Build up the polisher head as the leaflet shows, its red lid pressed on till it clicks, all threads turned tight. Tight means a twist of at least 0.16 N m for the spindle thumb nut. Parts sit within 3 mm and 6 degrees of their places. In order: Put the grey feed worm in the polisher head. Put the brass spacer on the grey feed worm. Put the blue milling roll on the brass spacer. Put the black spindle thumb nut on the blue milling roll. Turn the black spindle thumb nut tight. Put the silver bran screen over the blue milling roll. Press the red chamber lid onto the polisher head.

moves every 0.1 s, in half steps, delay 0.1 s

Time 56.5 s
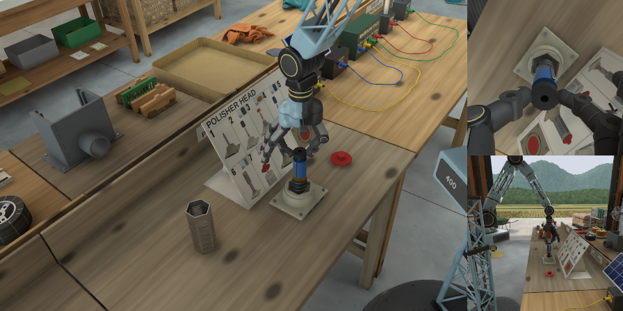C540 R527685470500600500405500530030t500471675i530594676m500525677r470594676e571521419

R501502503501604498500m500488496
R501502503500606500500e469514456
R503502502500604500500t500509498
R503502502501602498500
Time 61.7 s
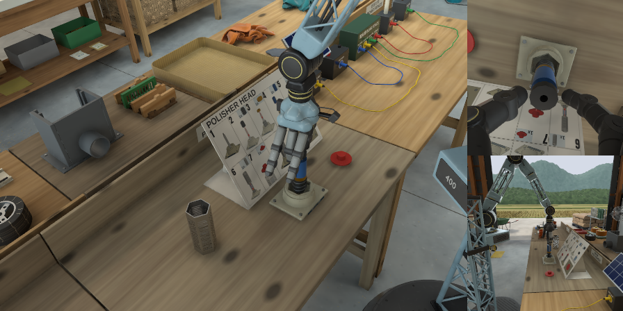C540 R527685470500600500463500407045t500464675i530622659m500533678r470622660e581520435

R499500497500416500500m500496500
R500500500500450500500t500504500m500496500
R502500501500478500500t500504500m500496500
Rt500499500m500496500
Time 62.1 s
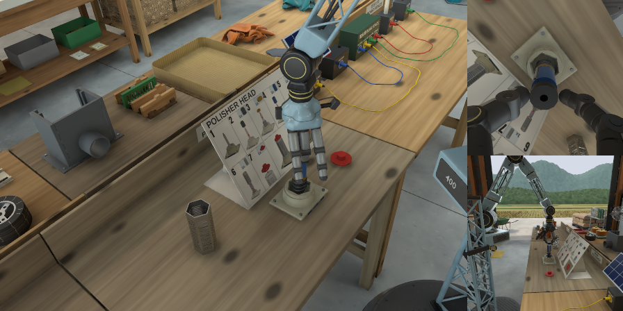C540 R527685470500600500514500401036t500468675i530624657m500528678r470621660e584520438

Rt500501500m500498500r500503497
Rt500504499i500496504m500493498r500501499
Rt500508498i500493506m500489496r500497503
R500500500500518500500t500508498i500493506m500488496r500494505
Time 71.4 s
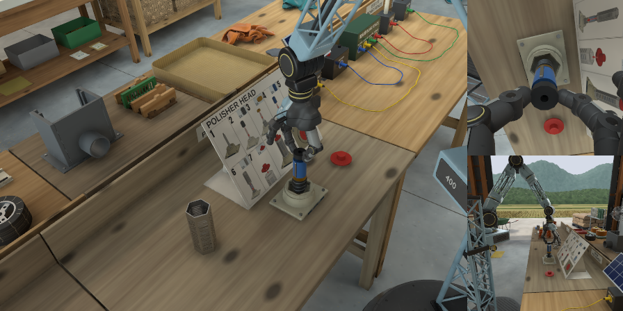C540 R527685470500600500461500592030t500471676i530595676m500525678r470595676e564525410

R503500502502600501500
R503500502501600498500
R503500499501600498500e465526451
R503500499500600500500
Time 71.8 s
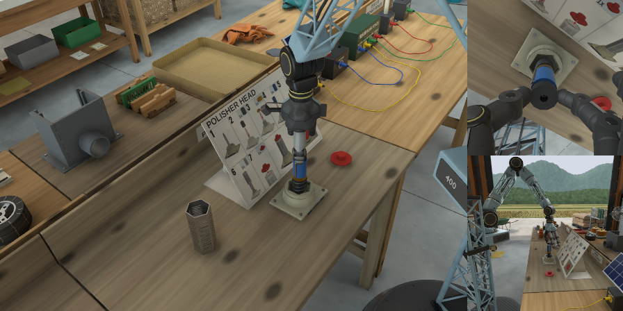C540 R527686470500600500536500593030t500471676i530595676m500524678r470595676e558529401

R504500501500600500500
R503500499501598498500
R503502499501596498500
R503502499500596500500e464536453
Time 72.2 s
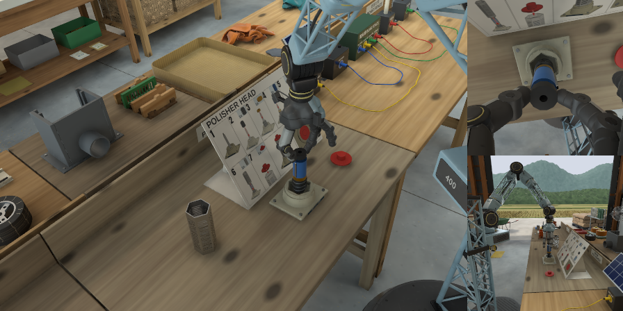C540 R528686470500600500590500544030t500470676i530595676m500524678r470595676e551535392

R502500501500594500500
R502500501501592498500
R502500501501584498500t500507498m500492497
R502500501500558500500t500502499m500498499
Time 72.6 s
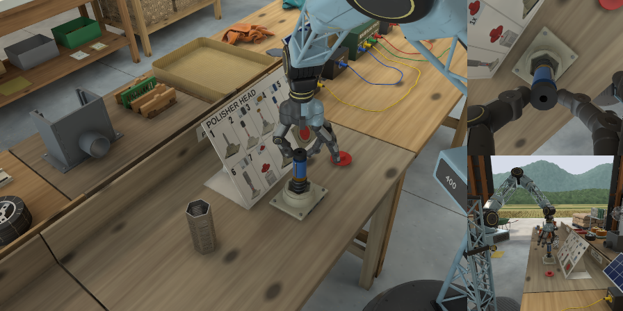C540 R528686470500600500597500476031t500470676i530595676m500524678r470595676e544543382

R502500501500530500500t500499500m500500499
Rm500500499
Rt500499500m500501500
R500502500500500500500t500499500
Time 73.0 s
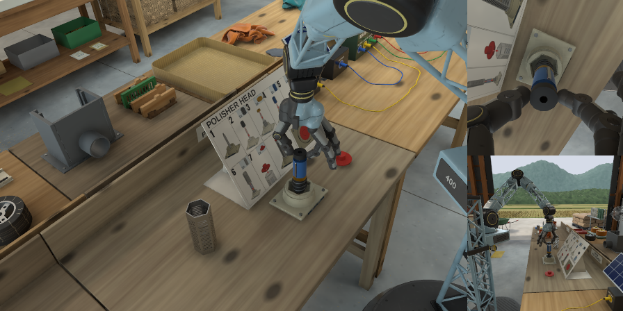C540 R528686470500600500593500463034t500469676i530595676m500526677r470595676e543544381

Rt500496500i500502499m500503501r500502499
Rt500494500i500512494m500507500r500512494
Rt500496500i500517491r500520489
Rt500499500i500516490m500504500r500517490
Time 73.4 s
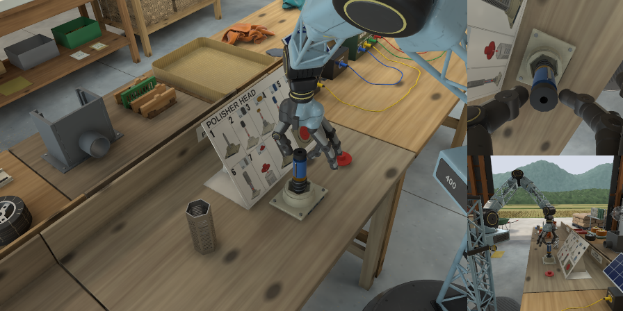C540 R528686470500600500593500463044t500464676i530605671m500531678r470606670e543544381

R500500500500490500500i500516489r500514490
R500500500500456500500i500513490r500511492
R502498501500424500500i500509493r500508494e522472529
R502498501500410500500i500503497r500505496
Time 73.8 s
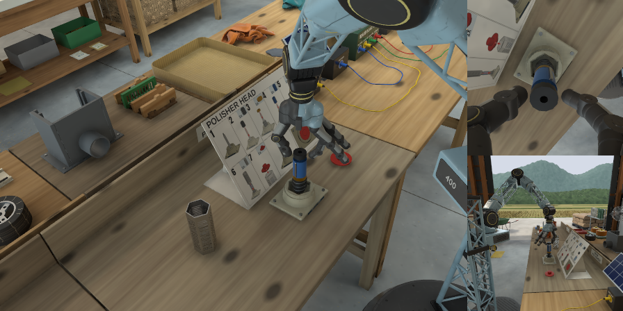C540 R528686470500600500600500493045t500464676i530621660m500533678r470622659e545541385

R500500500500408500500i500504496
R500500500500408500500i500503497
R499498502500406500500i500504496r500501499
R499498502500404500500i500505496
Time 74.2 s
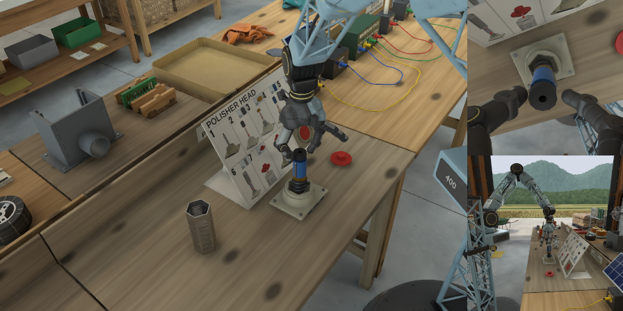C540 R528686470500600500580500560045t500464676i530621660m500533678r470624657e552533394

R500500500498404499500
R500500500498404499500i500502498e527478539
R498500499499402502500
R498498499499400502500
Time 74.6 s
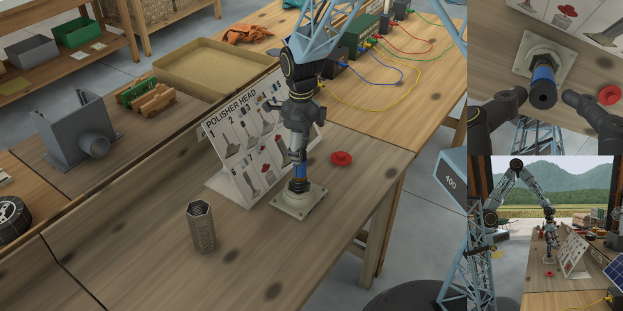C540 R527686470500600500518500598045t500464676i530625657m500533678r470624657e559528403

R500498500500400500500
R499500502500400500500
R498500499500400500500
R500500500498400499500e523488534
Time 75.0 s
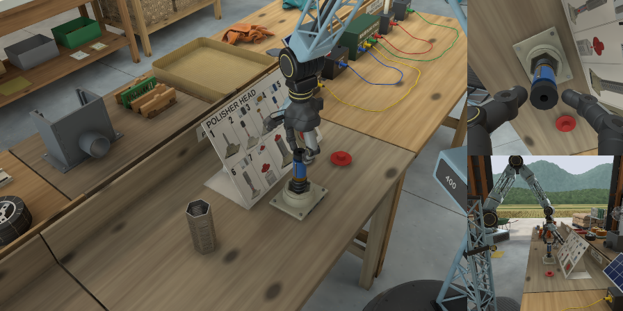C540 R527686470500600500444500583045t500464676i530625657m500533678r470624657e566524413

R500498500498400499500
R498500499499400502500
R500500500499400502500
R501498498500400500500
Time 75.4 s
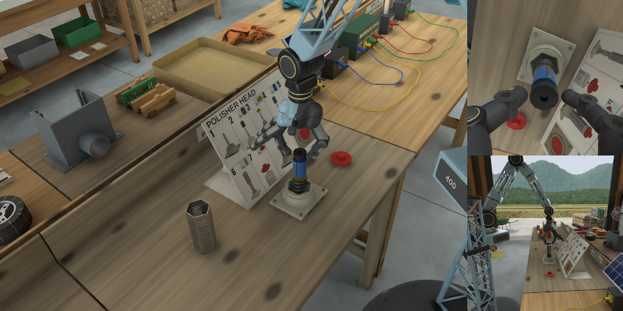C540 R527686470500600500402500521045t500464676i530625657m500533678r470624657e571522421

R499500497500400500500
R501500498498400499500
R502500501498400499500e519496529
R500498500499400502500
